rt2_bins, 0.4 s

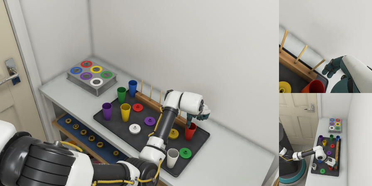R 569 -489 978, 0 0 -100, 92 -38 0, 55, tips 15 12 124, 24 81 125, 6 82 125, -10 40 66, -21 39 60. Base. Camera -226 -435 1815, 72 17 -67, 28 -96 5

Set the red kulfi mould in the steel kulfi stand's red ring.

0 128 128 101 128 128 128 136 128 132 128 128 124 128 128 123 128 128 127 128 128 128 128 128 128 128
